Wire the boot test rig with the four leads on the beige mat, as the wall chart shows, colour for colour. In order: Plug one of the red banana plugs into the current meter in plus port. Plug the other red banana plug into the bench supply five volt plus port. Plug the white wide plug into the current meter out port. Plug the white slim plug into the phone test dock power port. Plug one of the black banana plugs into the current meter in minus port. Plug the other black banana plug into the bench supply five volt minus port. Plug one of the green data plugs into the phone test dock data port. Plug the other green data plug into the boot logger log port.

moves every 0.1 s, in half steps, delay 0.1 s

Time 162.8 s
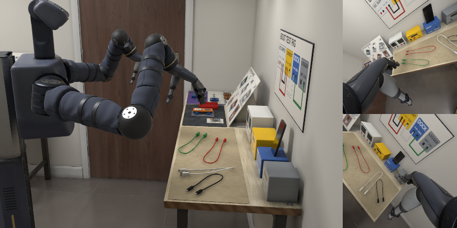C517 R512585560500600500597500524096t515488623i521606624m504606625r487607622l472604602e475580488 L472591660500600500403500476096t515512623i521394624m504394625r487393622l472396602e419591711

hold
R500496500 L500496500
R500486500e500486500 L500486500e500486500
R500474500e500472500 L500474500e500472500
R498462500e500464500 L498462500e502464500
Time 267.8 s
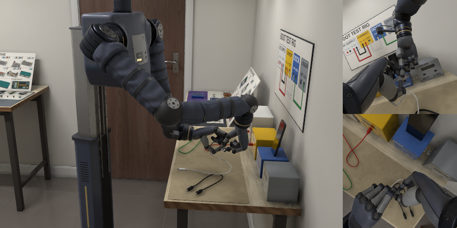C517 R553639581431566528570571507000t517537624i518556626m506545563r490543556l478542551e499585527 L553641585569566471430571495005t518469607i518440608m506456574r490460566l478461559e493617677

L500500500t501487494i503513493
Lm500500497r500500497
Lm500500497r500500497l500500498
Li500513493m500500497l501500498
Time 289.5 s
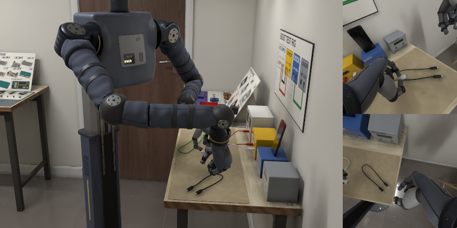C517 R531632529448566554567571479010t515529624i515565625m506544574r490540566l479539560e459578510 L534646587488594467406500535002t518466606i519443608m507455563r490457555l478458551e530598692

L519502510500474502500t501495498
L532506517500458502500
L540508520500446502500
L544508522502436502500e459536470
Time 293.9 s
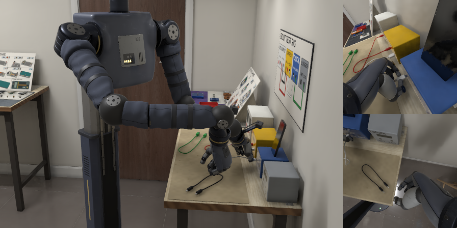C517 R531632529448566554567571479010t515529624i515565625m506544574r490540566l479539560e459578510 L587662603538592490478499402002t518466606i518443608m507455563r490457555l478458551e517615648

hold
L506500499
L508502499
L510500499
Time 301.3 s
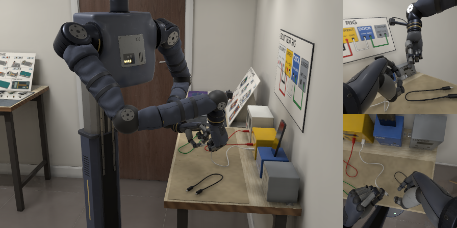C517 R536632578452565558568570478009t515530625i515563625m506544574r490540566l478539560e465593532 L534640591540564435430568523002t516466607i518443608m507455563r490457555l478458551e517597701

R500500498502500500500
hold
R500500500 Lt501494496
R498500502498500500500
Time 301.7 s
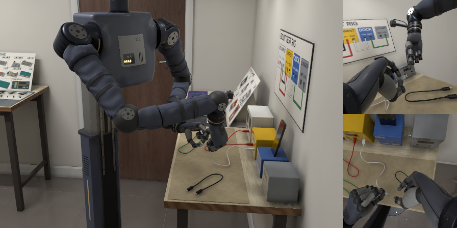C517 R536632578451564559567571478009t515530625i515563625m506544574r490540566l478539560e466592531 L534640592540563434430568523002t517466607i519444608m507455563r490457555l478458551e517597701

R497500506494506501500
R495502511488512499500
R490504519482520500500
R487504525476526500500
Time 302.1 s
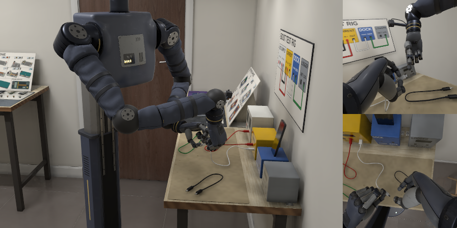C517 R535632579455568558566569470009t515530625i515563625m506544574r490540566l478539560e465593531 L534640591540563434430568523002t517466607i519443608m507455563r490457555l478458551e517597701

R487506527478524500500e500500502
R491510527484518500500e508490495
R494514521490510501500e510490495
R496516519496504500500e506494499
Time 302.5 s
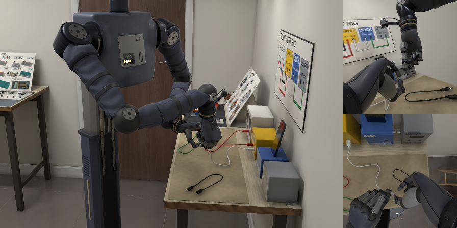C517 R533634585464576554559563451009t515530625i515563625m506544574r490540566l478539560e465593531 L534640592540563434430568522002t517466607i519443608m507455563r490457555l478458551e517597701

R495514515498502500500e504496500
R495512513e504494498
R497508508
R498504504
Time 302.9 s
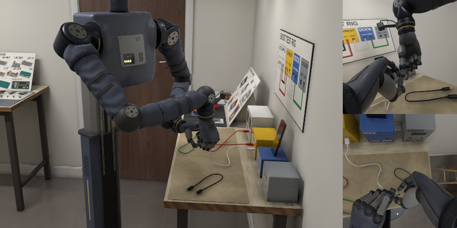C517 R532637588465577553559563449009t515530625i515563625m506544574r490540566l478539560e466592531 L534640592540563434430568523002t517466607i519443609m507455563r490457555l478458551e517597701

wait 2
R500500500
hold
Rt500506500i500497501
Rt500507500i500496501
Rt500507500i500495500
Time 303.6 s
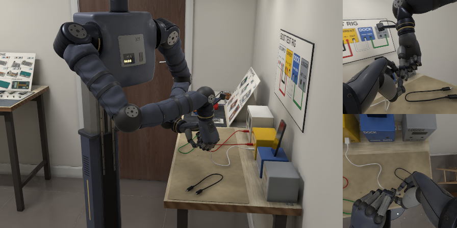C517 R532638588464577553559563449008t515531625i515563625m506544574r490540566l478539560e466592531 L534640592540563434430568523002t517466607i519443609m507455563r490457555l478458551e517597701

Rt500506500i501493500
Rt500501499i501493499
Ri501493499
Rt501508498i501493498r500500499
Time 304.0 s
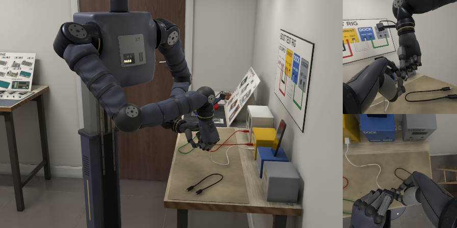C517 R532638588464577554559563449000t515537625i516557626m506544574r490540566l478539560e466592531 L534640592540563434430568523002t518466606i519443609m507455563r490457555l478458551e517597701

Rt502515496i502489496m500500497r500500497l501500498
Rt502520493i503485493
Rt502518493m500500497r500500497l501500497
Rt502518493i503483493m500500497r500500497
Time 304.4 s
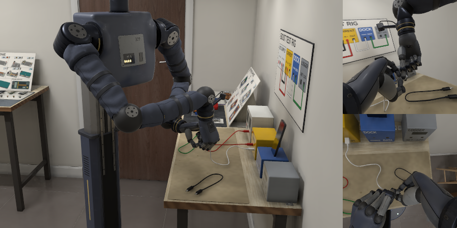C517 R532638588464577554559563449000t515538625i516556626m506544572r490540564l479539558e466592531 L534640592540563434430568523002t518466606i519443609m507455563r490457555l478458551e517597701

Rt502517494m500500497l501500498
Rm500500497r500500497l500500498
hold
Rt502516494m500500497r500500497l500500498 Lt500495497i501505498
